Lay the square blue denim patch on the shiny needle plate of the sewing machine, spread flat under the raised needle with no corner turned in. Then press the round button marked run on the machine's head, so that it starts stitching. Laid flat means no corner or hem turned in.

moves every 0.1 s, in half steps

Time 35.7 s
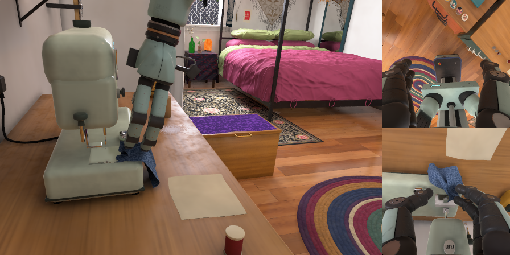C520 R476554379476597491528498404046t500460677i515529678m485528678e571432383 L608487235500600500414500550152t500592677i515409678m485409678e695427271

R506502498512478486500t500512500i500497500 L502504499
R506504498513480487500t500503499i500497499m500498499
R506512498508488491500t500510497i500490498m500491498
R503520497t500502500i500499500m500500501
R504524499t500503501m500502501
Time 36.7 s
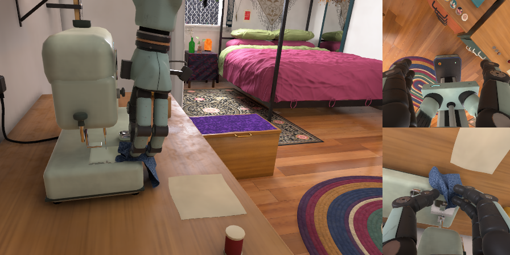C520 R476558379486599497541503409030t500473676i515526678m485526678e565435383 L608487236500600500414500550152t500592677i515409678m485409678e695427271

Rt500495501i500503500m500504500
R501510497497502499500t500494502m500503500
R501510496t500491502i500504500m500506500
Rt500492502i500502500m500504500
Rt500488502i500504500m500507500
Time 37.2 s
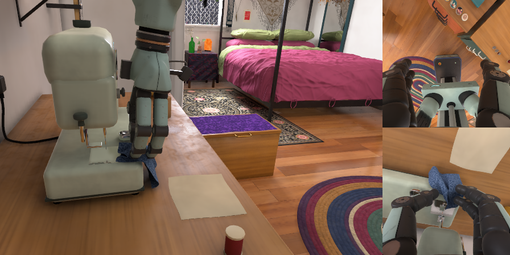C520 R476558379486599497540502408036t500471676i515530678m485530678e565435383 L608487235500600500414500550152t500592677i515409678m485409678e695427271

R499510498i500501500m500504500
R497510499497500499500t500485502i500504500m500507500
Rt500484502m500507500
Rt500484502i500503500m500505500
R499510503498500501500t500485502m500500501
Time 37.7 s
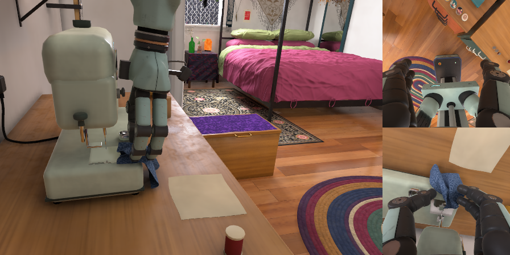C520 R476558378487599496540502408048t500465675i515534678m485538678e565436383 L608487235500600500413500550152t500592677i515409678m485409678e695427271

Rt500486503
R501510502t500497501i500498500m500499500
Rt500506499i500495499m500496499
R501508502t500509499i500493499m500495499
R502496499t500505499i500497499m500495499 L504504499
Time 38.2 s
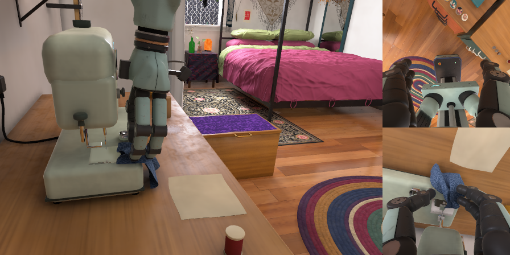C520 R476558379486599496540502408046t500465675i515531677m485536678e565436383 L608487236500600500414500550152t500592677i515409678m485409678e695427271

R503480497t500499501i500504500m500499500
R506470498t500491501i500511501m500506501 L505502496
R508472499500502500500t500490501m500507501
R511484503497512503500
R516494503494522506500
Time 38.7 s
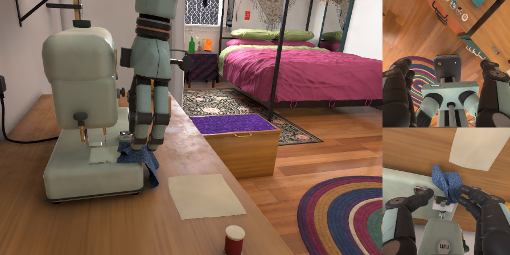C520 R477553379485599495537501407058t500459676i515539678m485540678e568433383 L608487235500600500413500550152t500592677i515409678m485409678e695427271

R518498505492528509500
R516498505492530509500
R516498505490530509500
R518498503490530509500
R518498503492532509500
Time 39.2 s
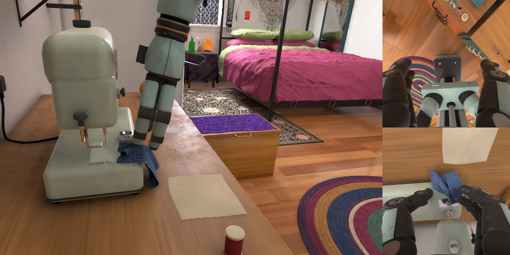C520 R480552381476597492510495401059t500458676i515540678m485540678e575429383 L608487235500600500414500550152t500592677i515409678m485409678e695427271

R516498503492532509500
R516498503490530509500
R516500505490530509500 L504504499
R516500503490532509500
R515500501490534509500
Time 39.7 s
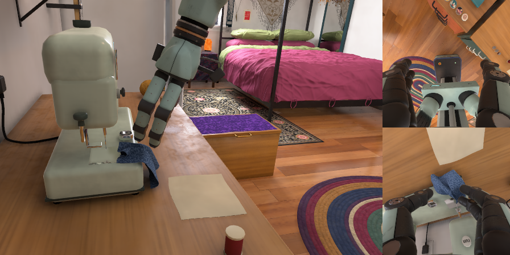C520 R484552383466594493482486403060t500458676i515540678m485540678e582426382 L608487235500600500414500550152t500592677i515409678m485409678e695427271

R513500500490534509500
R513500500492532509500
R512500498490532509500
R513500496490532509500
R511502496492530509500
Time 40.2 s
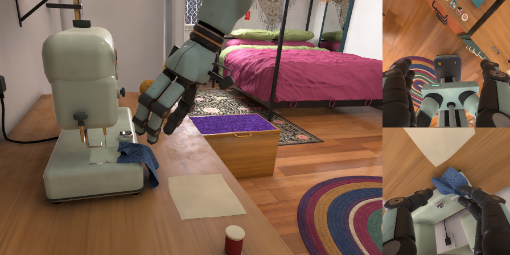C520 R486552384456590496456475414060t500458676i515540678m485540678e586425382 L608487235500600500414500550152t500592677i515409678m485409678e695427271

R509504495494528506500
R506506492494524506500
R505504490496520506500
R507504489497516503500
R506506487497514503500
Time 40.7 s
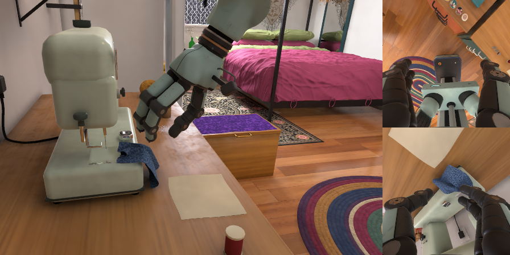C520 R487552385451587500441468426060t500458676i515540678m485540678e588424382 L608487235500600500414500550152t500592677i515409678m485409678e695427271

R506510487497512503500
R507510489497512505500
R507510489499512504500
R507510489499512503500
R507512489499512503500
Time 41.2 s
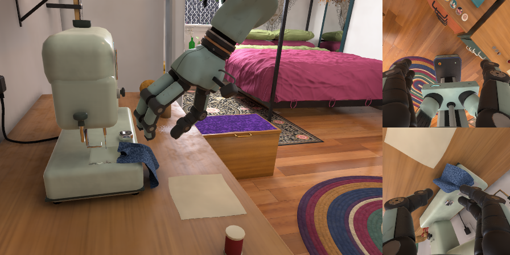C520 R488552385449586503435464433060t500458676i515540678m485540678e588424381 L608487235500600500414500550152t500592677i515409678m485409678e695427271

R508512493499512504500
R508512493499512504500
R508510493497512505500
R507510496496514506500
R506508498496518508500
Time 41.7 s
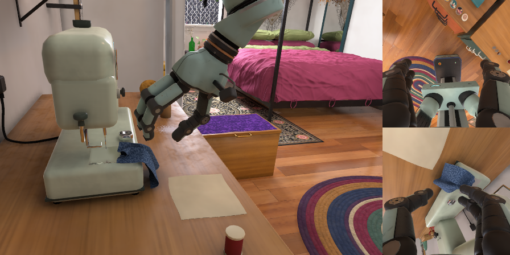C520 R488553385447585507429461442060t500458676i515540678m485540678e588424381 L608487235500600500414500550152t500592677i515409678m485409678e695427271

R506508498496520508500
R504506499494522508500
R502506499492526509500
R499508498490530509500
R499510496490532509500
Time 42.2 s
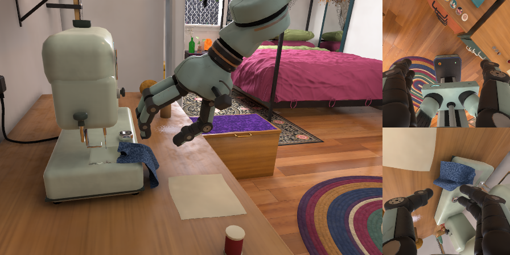C520 R488554385443581514421452461060t500458676i515540678m485540678e586425381 L608487235500600500414500550152t500592677i515409678m485409678e695427271

R501510496490532509500
R501508496493532511500
R499508496493532511500
R496510495490532509500
R494512496490530509500
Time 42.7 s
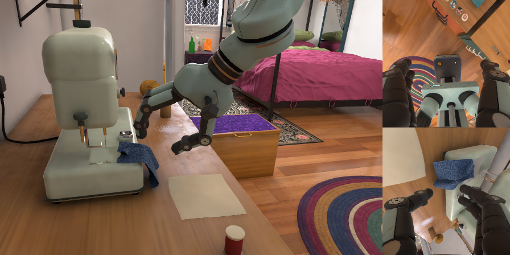C520 R487557385442578524419443489060t500458676i515540678m485540678e580427381 L608487235500600500414500550152t500592677i515409678m485409678e695427271

R494512496492530509500e436534510
R496512495492530509500
R494512496492530509500
R494514494494524508500
R498520494495514504500
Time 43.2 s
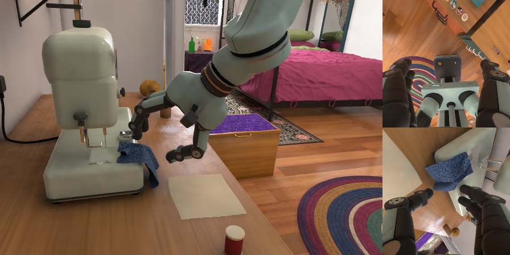C520 R485560384444576534424437514060t500458676i515540678m485540678e572431381 L608487235500600500414500550152t500592677i515409678m485409678e695427271

R501524496
R504526499
R502524499
hold
R502510499
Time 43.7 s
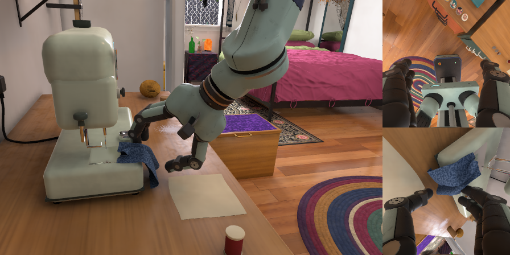C520 R485565384444575534425436517061t500458676i515542678m485540678e567434381 L608487235500600500414500550152t500592677i515409678m485409678e695427271

R497510503
R492508509501500497500i500498501
R490508514i500498501
R490508516i500498501
R492508515i500497501
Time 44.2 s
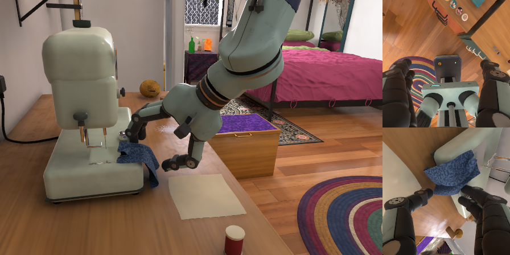C520 R483565386443575534425436516061t500458676i515542678m485540678e567434382 L608488235500600500413500550152t500592677i515409678m485409678e695427271

R493508517i500496501
R493508517
R493508517i500495501
hold
Ri500494500
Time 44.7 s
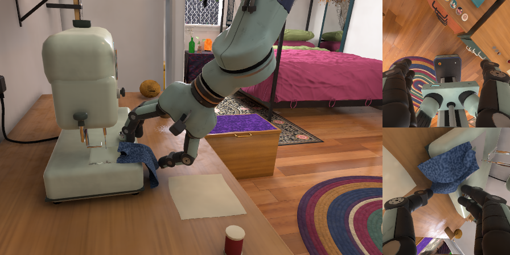C520 R481565389443575534425436516060t500458676i515543678m485539678e567434382 L608487235500600500414500550152t500592677i515409678m485409678e695427271

Ri500494500
hold
R501506504497502497500i500494500m500503500
R503494501488502502500
R509482495482502504500
R520478485486500502500
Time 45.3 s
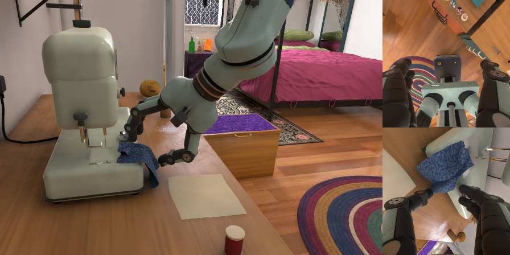C520 R481563389441576528427435522059t500458676i515537678m485542678e570432383 L608487236500600500414500550152t500592677i515409678m485409678e695427271

R529484478i500502499m500500501
R525502479i500503499m500499500
R516514484i500504500m500499500
R510522491
R504522494
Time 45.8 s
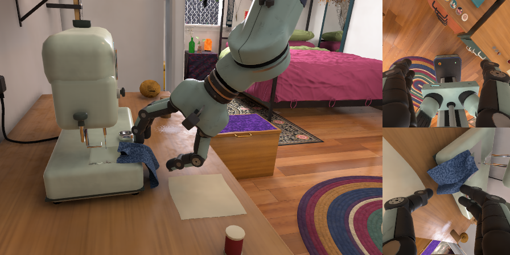C520 R485564385441576527427436523060t500458676i515541678m485541678e572431382 L608487235500600500413500550152t500592677i515409678m485409678e695427271

R503518497
R502514499
hold
Ri500498500
R498508501i500497501
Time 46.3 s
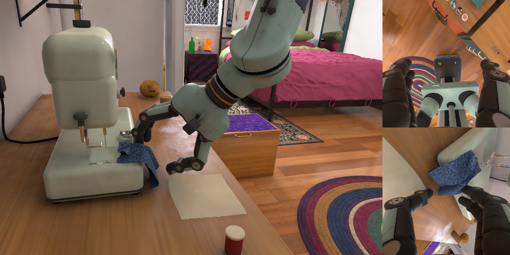C520 R485566385440576527428435523061t500458676i515543677m485541678e570433383 L608487235500600500414500550152t500592677i515409678m485409678e695427271

R494508502
R492508502i500496501
R492508502
R491510503
R491510505
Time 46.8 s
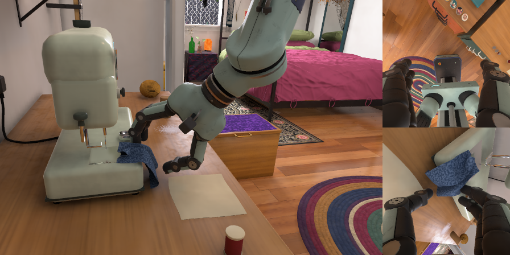C520 R483565385440575527428435523060t500458676i515541677m485541678e569433383 L608487235500600500414500550152t500592677i515409678m485409678e695427271

R491510505i500498502
R493510504
R497510503
hold
hold
R501494502t500499500i500500501
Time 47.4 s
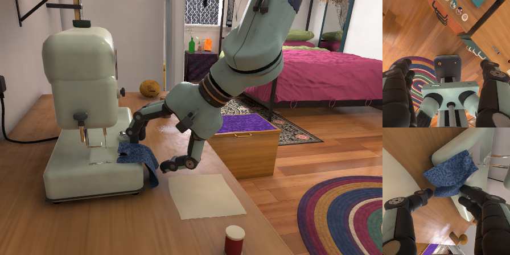C520 R482565386440575526428434523060t500458676i515540678m485541678e569433383 L608487235500600500414500550152t500592677i515409678m485409678e695427271

R503476503
R512452504
R527442504i500501499
R522460503
hold
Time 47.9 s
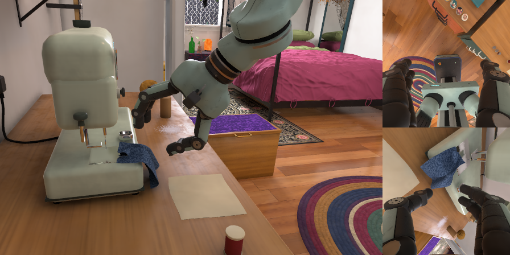C520 R486555387441576527427435523061t500457676i515541678m485541678e580427381 L608487235500600500414500550152t500592677i515409678m485409678e695427271

R502502499i500501500
hold
hold
Rt500503502i500499501m500499501
Rt500519505i500496505m500496505
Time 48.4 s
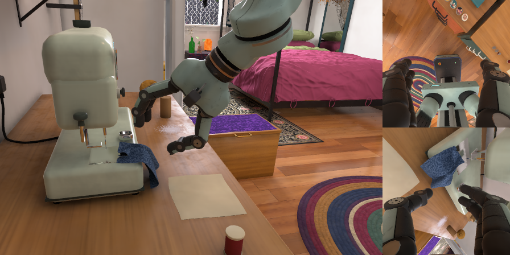C520 R485555387441576527427436523061t500458677i515541678m485541678e580427381 L608487235500600500414500550152t500592677i515409678m485409678e695427271

Rt500547503i500482509m500482509
Rt500569491i500474509m500474509
Rt500574476i500480507m500480507
Rt500550478i500482502m500482502
Rm500488499
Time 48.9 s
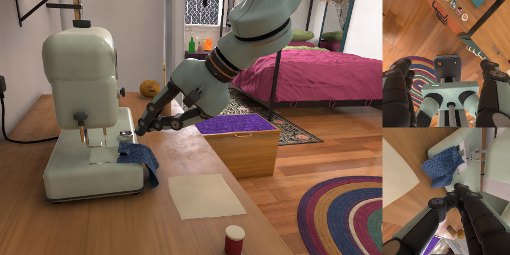C520 R485555387441577527427436523000t500524675i515530691m485529691e580427381 L608487235500600500414500550152t500592677i515409678m485409678e695427271

Ri500484498m500484498
Rt500520485i500485499m500486499
Rm500485499
Rt500518486i500485498m500486499
Rt500520484i500486499m500489499
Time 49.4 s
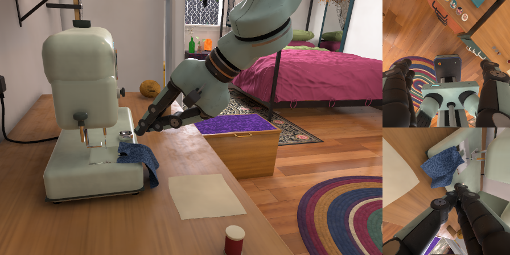C520 R485555387441576527427436523000t500522676i515529692m485529692e580427381 L608487235500600500414500550152t500592677i515409678m485409678e695427271

Rt500523482i500486498m500489499
Rt500523481m500490499
Rt500523481m500490499e461518502
Rt500522481m500490499
Rt500523480
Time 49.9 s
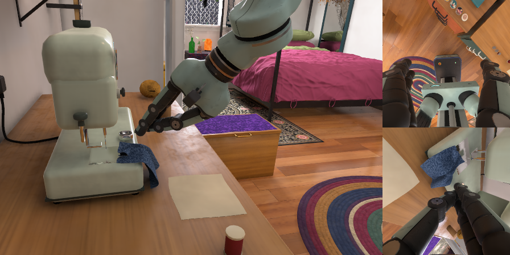C520 R485555387441576527427436523000t500522675i515528691m485529692e580427381 L608487235500600500414500550152t500592677i515409678m485409678e695427271

Rt500524478i500488499m500490499
Rt500523480
Rt500523479e462518494
Rt500524478i500490499m500491499
Ri500489499m500492499
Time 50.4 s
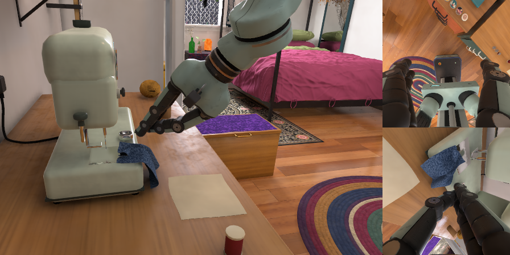C520 R485555387441577527427436523000t500521675i515528692m485528692e580427381 L608487235500600500414500550152t500592677i515409678m485409678e695427271

hold
Rt500521480
Re461516485
Rt500523478
Rt500522480
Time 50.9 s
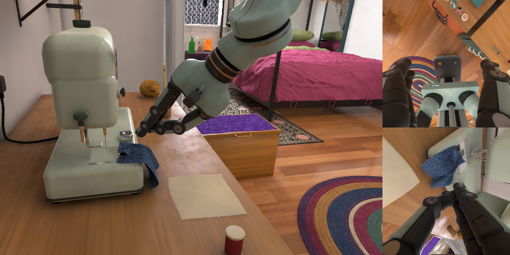C520 R485555387441577527427436523000t500519674i515526692m485526691e580427380 L608487235500600500414500550152t500592677i515409678m485409678e695427271

Rt500523480
Rt500522481e462514479
Rt500523480
Rt500522481
R503496497t500523480
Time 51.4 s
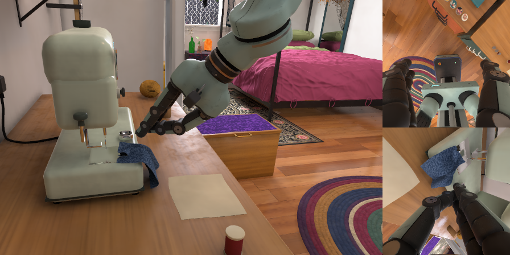C520 R485555387441577527427436523000t500519674i515526692m485526691e580427380 L608487235500600500414500550152t500592677i515409678m485409678e695427271

Rt500523481e463512470
Rt500523480
R500496494t500522481
R503494495t500523480
Rt500523481e467510464
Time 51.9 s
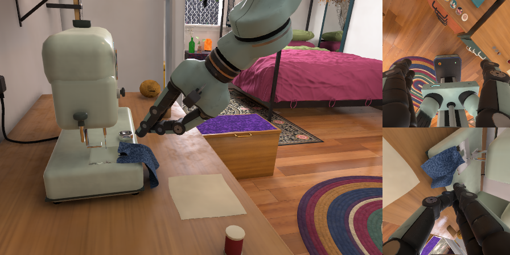C520 R486555387442577527427436523000t500519674i515526692m485526691e580426380 L608488235500600500414500550152t500592677i515409678m485409678e695427271

R503494495t500523480
R500492494501500502500t500522481
Rt500523480e467508456
Rt500523481
R503490495t500523480e470508453
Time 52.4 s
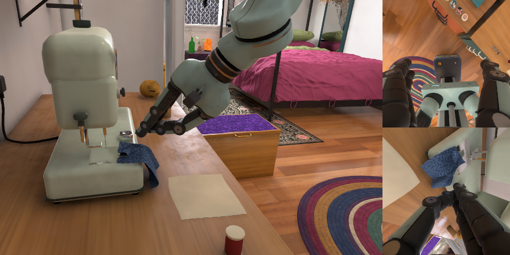C520 R485555387441576527427436523000t500519674i515526692m485526691e580427379 L608487235500600500414500550152t500592677i515409678m485409678e695427271

Rt500523481e469508451
R503488495499500503500t500523480
R501486497t500523481e472506446
R503486497t500523480e471506442
R503484495501500504500t500523481e472504442
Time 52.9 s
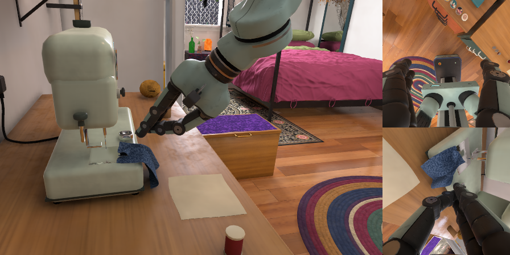C520 R485555387441577527427436523000t500519674i515526692m485526691e580426379 L608487235500600500414500550152t500592677i515409678m485409678e695427271

R505482496t500523480e474504441
Rt500523481e477504438
R501490453505484496500e471506373
R505480477500494500500e478504375
R511468490497496505500e493500441
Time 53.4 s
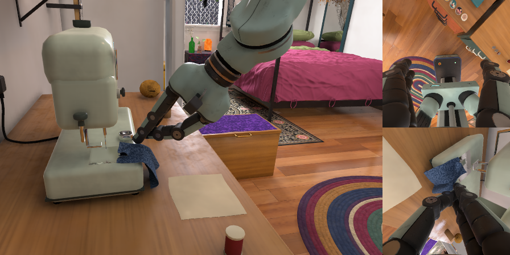C520 R485556383441577525425436519000t500519674i515526692m485526691e580425363 L608487235500600500414500550152t500592677i515409678m485409678e695427271

R519468494495490504500e499500517
R518480471503468497500e497502516
R521494474512458492500e491504511
R528496482515458493500e490504533
R530488471496476501500e493506574
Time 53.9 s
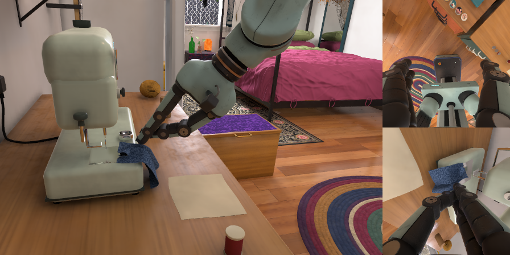C520 R487555381438577515422438498000t500519674i515526692m485526691e584424364 L607487236500600500414500550152t500592677i515409678m485409678e694427271

R519480460481494506500e491508589
R512490467484492503500e483516594
R522540503480496498500e452552682
R537580524470500491500e444596765
R535582524463490491500e467636816
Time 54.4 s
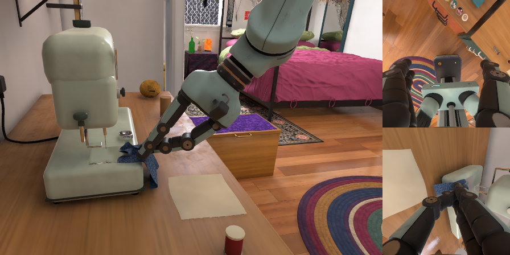C520 R489561374437578499422437502000t500519674i515527692m485526691e580428386 L608488235500600500413500550152t500592677i515409678m485409678e695427271

R524554515464474499500t500523482i500488498m500493499e508668824
R497510522485464511500t500524483i500483498m500491499e534642758
R465448457497450524500t500523484i500471497e526602662
R469448451502462518500t500524484i500469496m500490499e503560575 L498500507
Rt500527481i500481497m500489499e480522515
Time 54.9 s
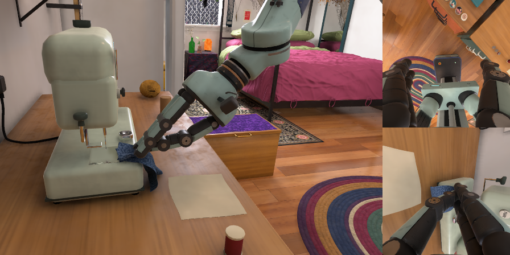C520 R487558372433570476430429489000t500522674i515528692m485528692e588446427 L607487237500600500414500551152t500592677i515409678m485409678e694427271

R506494487t500524483i500486498 L512506486
Rt500524483
Rt500525481i500488499m500489499
Rt500524482i500488499
R506496498t500522484
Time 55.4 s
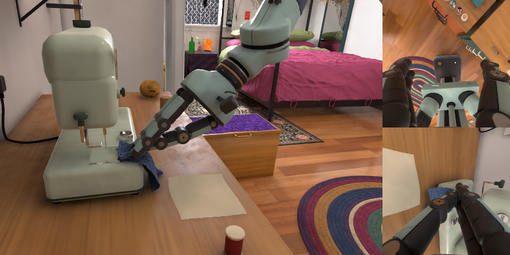C520 R487558371433571476430430488000t500525674i515533692m485531692e588446427 L608487236500600500414500550152t500592677i515409678m485409678e695427271

Rt500522485i500484498
R504498501t500523484
Rt500522485
Rt500520486i500487499m500487499
Rt500518488i500487499m500485498
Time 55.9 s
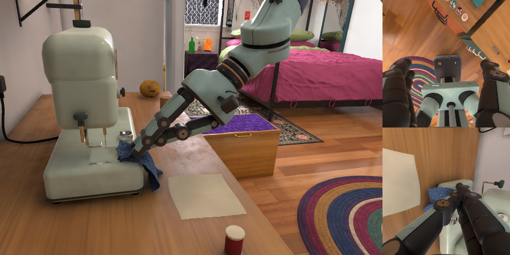C520 R487558370433571476430430488000t500527673i515533692m485533692e588446427 L608487235500600500414500550152t500592677i515409678m485409678e695427271

R504498499m500485499
hold
Rm500485498
Rm500486499
R504494499500504500500
R504486501502508499500m500485498
R505478503504514499500m500486499e479492482
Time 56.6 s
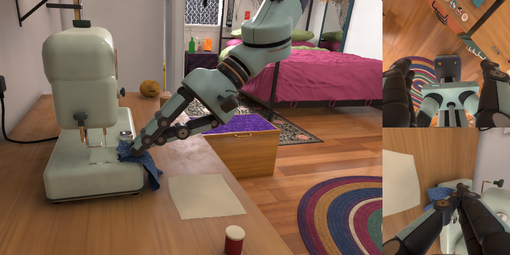C520 R487557371433571478429430489000t500527673i515534692m485533692e588444425 L608487236500600500414500550152t500592677i515409678m485409678e695427271

R504474505504518499500m500485499e480490477
R504476511506522498500m500486499e479486467
R502478520506526498500m500486499e476482459
R502482525508526498500t500517487m500487499e471482457
R501488527508526498500t500517486i500486499
